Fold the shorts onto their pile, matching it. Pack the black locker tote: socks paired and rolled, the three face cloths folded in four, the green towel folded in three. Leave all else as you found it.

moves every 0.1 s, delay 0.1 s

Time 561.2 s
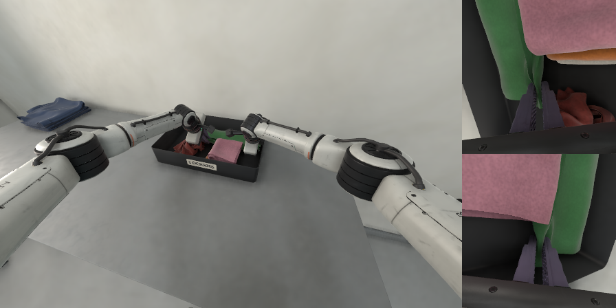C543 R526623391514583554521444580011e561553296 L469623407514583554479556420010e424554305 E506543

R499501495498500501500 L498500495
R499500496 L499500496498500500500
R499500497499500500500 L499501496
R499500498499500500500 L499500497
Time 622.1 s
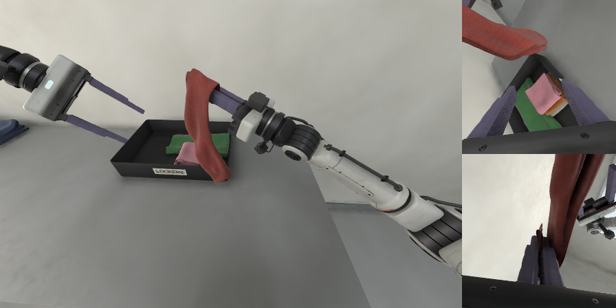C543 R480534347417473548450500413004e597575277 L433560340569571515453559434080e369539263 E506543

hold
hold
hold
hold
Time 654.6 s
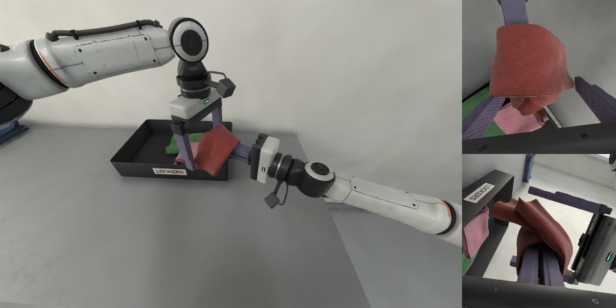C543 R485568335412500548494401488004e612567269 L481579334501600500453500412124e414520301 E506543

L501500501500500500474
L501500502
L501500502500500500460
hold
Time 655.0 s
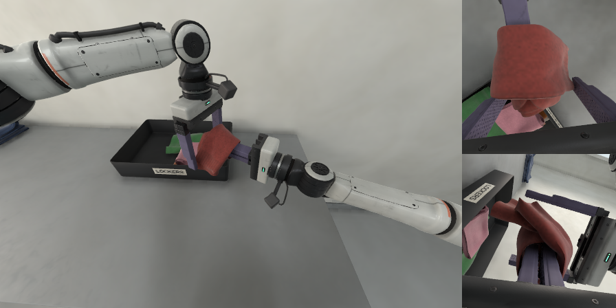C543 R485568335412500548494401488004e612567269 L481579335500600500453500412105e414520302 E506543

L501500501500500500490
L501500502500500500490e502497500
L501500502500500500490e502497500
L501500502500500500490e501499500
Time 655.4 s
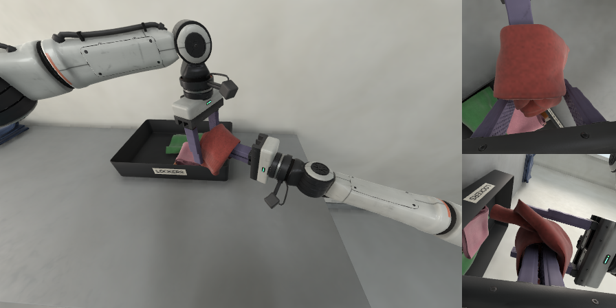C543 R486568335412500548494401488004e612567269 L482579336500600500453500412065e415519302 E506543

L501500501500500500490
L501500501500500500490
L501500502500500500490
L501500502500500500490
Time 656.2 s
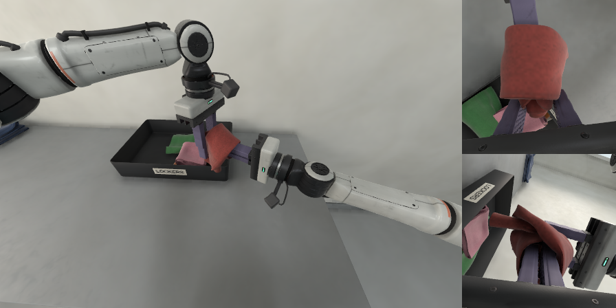C543 R486568335412500548494401488004e612567269 L482579337500600500453500412037e416520302 E506543

L500500501500500500490
L500500501500500500490
L500500500500500500490
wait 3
L500500501
hold
hold
R500500499499499500515
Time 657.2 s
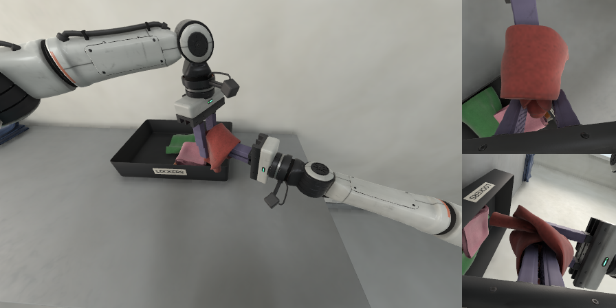C543 R486568336412500548494401488004e612567269 L482579337501600500453500412034e416520302 E506543

R500500499499499500508
hold
hold
hold
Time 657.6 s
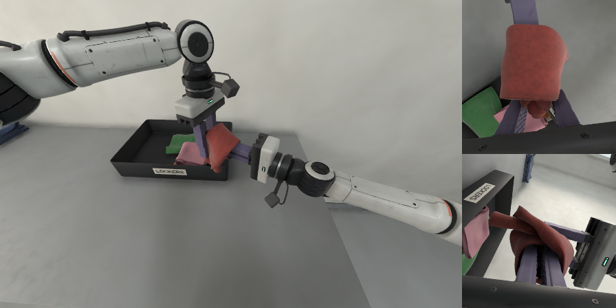C543 R486568335412500548494401489012e612567269 L482579337500600500453500412034e416520302 E506543

R499500499
hold
hold
hold
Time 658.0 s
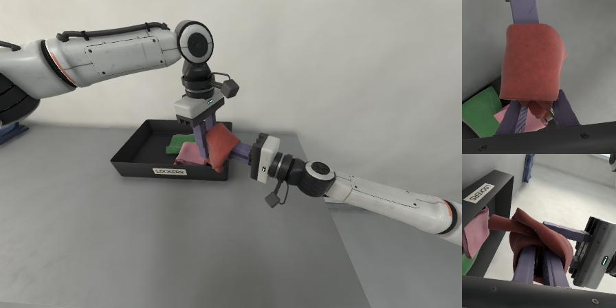C543 R486568335412500548494401489012e612567269 L482579337500600500453500412034e416520302 E506543

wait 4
L500499500
L499499501
L498499502
L497500502
L499500501500500500490
L500499501500500500490
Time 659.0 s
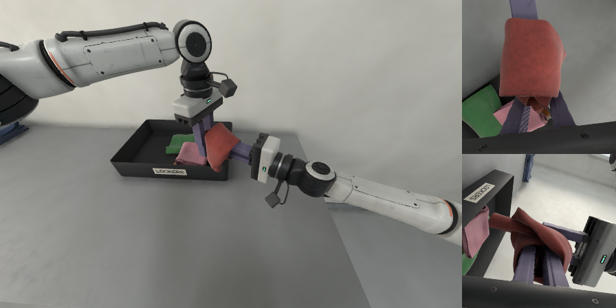C543 R486568335412500548494401489012e612567269 L481579338500600500453500412026e415520302 E506543

L499499501500500500490
L499500501500500500490
L500500500500500500492
L500500500500500500492
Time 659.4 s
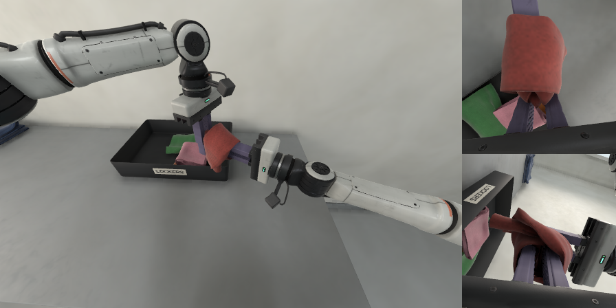C543 R486568335412500547494401489012e612567269 L480579338500600500453500412016e415520302 E506543

L500500500
L499500500
L499500501500500500495
L498500501
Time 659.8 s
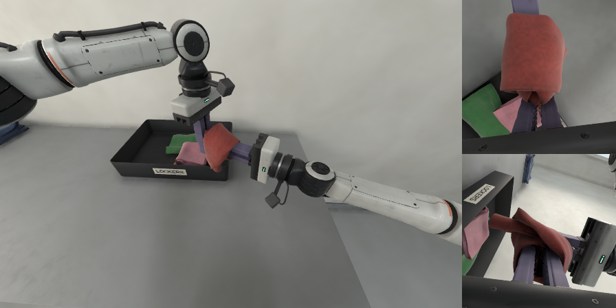C543 R486568335412500547494401489012e612567269 L480579338500600500453500412003e415520302 E506543

L498500501
L497500501
L496500502
L496500502
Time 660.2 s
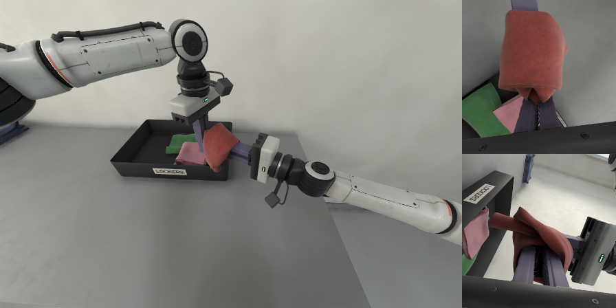C543 R485568335412500547494401489012e612567270 L479579339500600500453500412003e414520302 E506543

L497500502
L497500502
hold
hold
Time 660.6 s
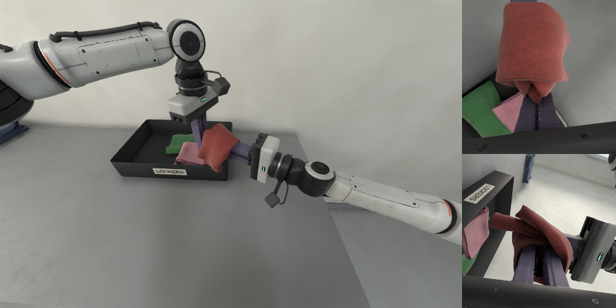C543 R485568335412500547494401489012e612567270 L478579339500600500453500412003e413520301 E506543

hold
hold
hold
hold
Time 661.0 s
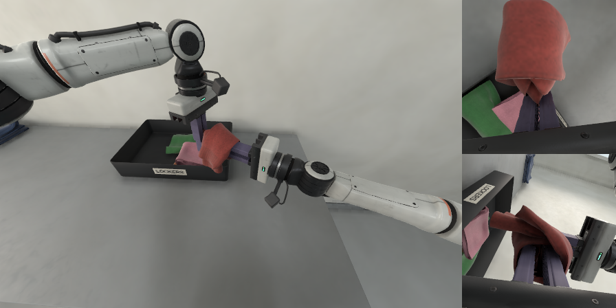C543 R485568335412500547494401489012e612567270 L478579340500600500453500412003e413520301 E506543

hold
hold
hold
hold
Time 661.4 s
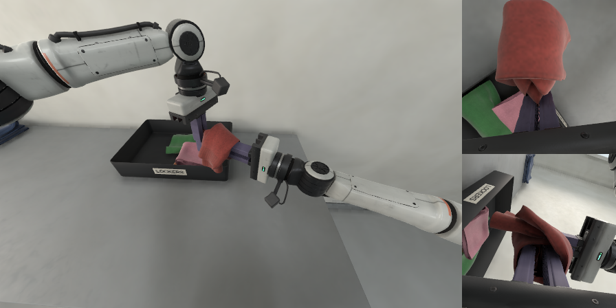C543 R485568335412500547494401489012e612567270 L478579340500600500453500412003e413520301 E506543

hold
hold
hold
hold
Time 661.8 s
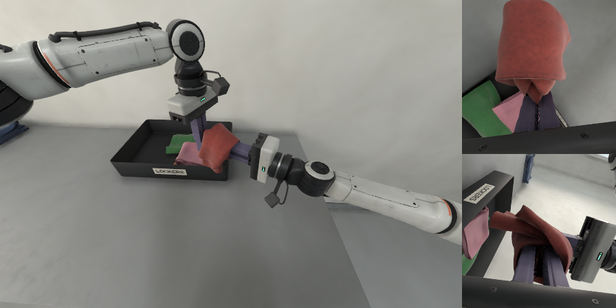C543 R485568335412500547494401489012e612567270 L478579340500600500453500412003e413520301 E506543

hold
hold
hold
hold
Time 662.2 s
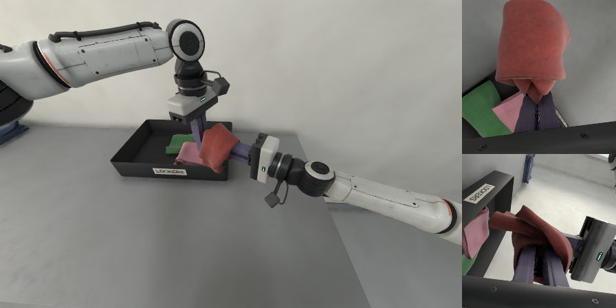C543 R485568335412500547494401489012e612567270 L478579340500600500453500412003e413520301 E506543

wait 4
L500500500500500500515
L501500500
L502500499
L502500499500500500527
hold
L501499499500500500510
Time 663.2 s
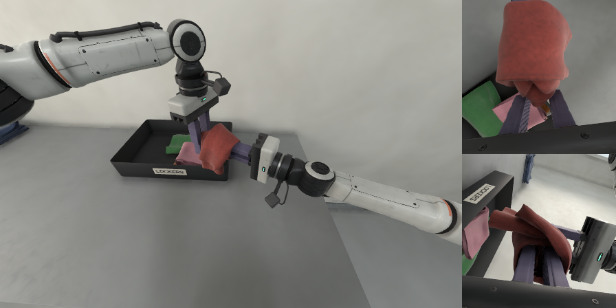C543 R486568335412500547494401489012e612567269 L478579339500600500453500412030e414520302 E506543

L500497499
L499494500500500499509
L498492501
L498490502500500500506
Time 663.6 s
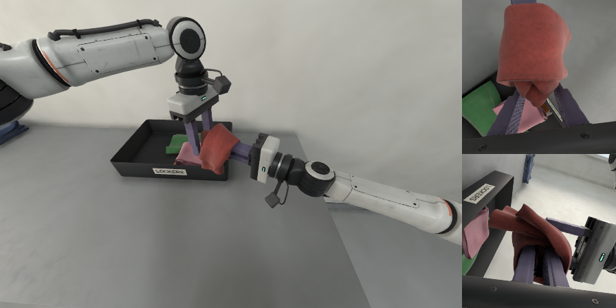C543 R486568335412500547494401489012e612567269 L478577339501600500453501412049e413519301 E506543

L498488501
L499486500
L500486500
L500485500499500500504e504490498
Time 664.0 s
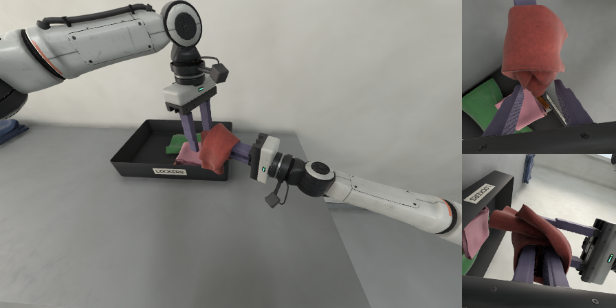C543 R486568335412500547494401489012e612567269 L478572340501600500453501412055e414517301 E506543

L501483500
L502481499500500499500
L503481498
L502481498499500499503
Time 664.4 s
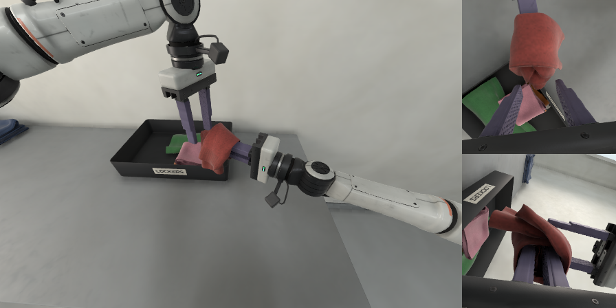C543 R485568335412500547494401489012e612566270 L478565339501600500453500412059e415514300 E506543

L503482499499500499500
L504483499499500498500
L504486498
L504489497499500499500
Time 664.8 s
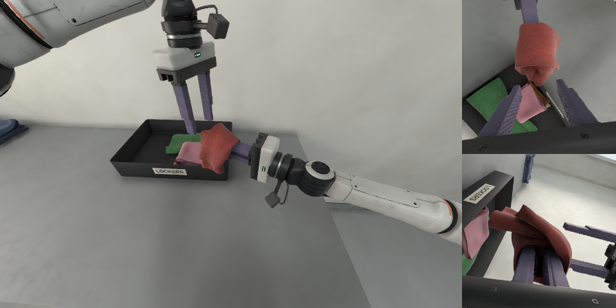C543 R486568335412500547494401489012e612566270 L479556339504600498453500412062e418510300 E506543

L506492496499500498500
L508494496
L510494495499500499500
L512495493499500498500
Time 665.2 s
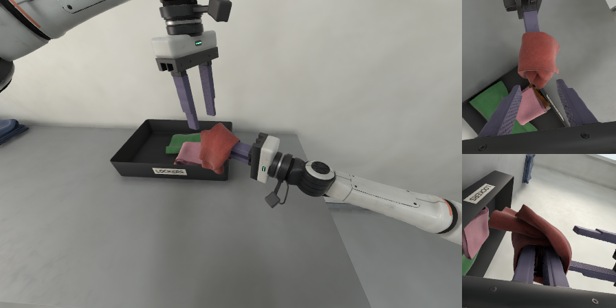C543 R486568335412500547494401489012e612566270 L483552337506600497453500412062e420509300 E506543

L513496493499500498500e504495499
L512497493499500498500
L509497495
L506499497
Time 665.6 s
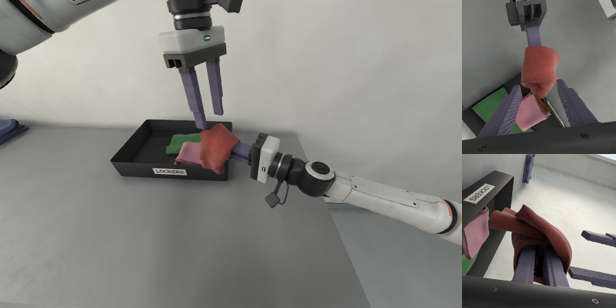C543 R486568335412500547494401489012e612567270 L488551334509600496453500412062e422508300 E506543

L503499498
hold
L500500500
hold
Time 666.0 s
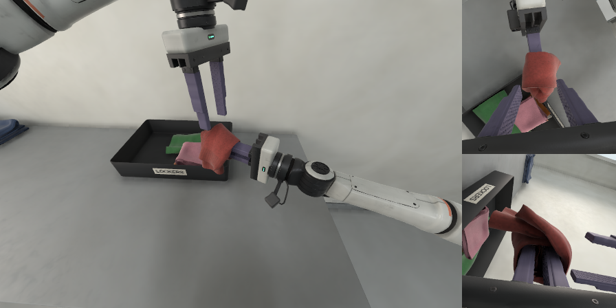C543 R486568335412500547494401489012e612567269 L489551333509600496453500412062e422508300 E506543

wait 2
R500500500500500500494 L501500499
R500500500500500500494 L503500498
R500500500500500500494 L506501496501501499500
L508501494502501499497
L508501493503500499500
